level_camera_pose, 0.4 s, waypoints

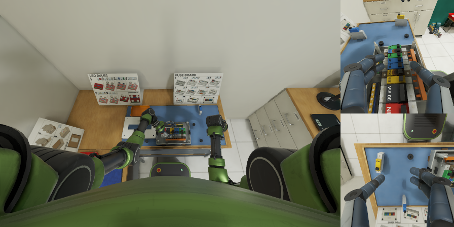R 316 848 276, 0 100 0, -100 0 -10, 54, tips 0 -36 145, 12 35 146, -12 35 147. L 25 904 319, 85 53 -1, -9 13 -99, 54, tips 0 36 145, 12 -35 147, -12 -35 147. Base. Head 0 63. Camera 1027, 0 89 45, 100 0 0
R579712319500600500400500490054t500500500i500500500m500500500 L506726330585553499491513401054t500500500i500500500m500500500 B500500500 E500500

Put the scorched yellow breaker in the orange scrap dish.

R579712320500600500400500490054 L506735330585553499491513401054
